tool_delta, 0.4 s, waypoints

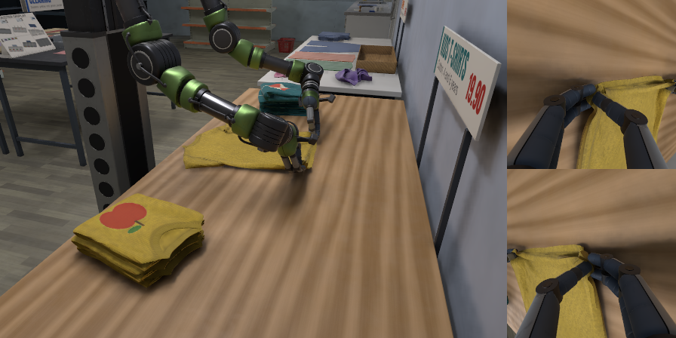R 131 474 964, 36 85 38, -20 46 -86, 0, tips 0 -7 145, 12 3 147, -12 4 146. L 210 474 1215, 8 85 -51, -32 -47 -82, 0, tips 0 8 145, 12 -3 147, -12 -5 147. Base. Camera 504, 0 45 89, 100 0 0

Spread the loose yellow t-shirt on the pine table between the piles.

R499502503t500520486i500485490m500487491 L500501500500500500501t500468479i500528483m500526484
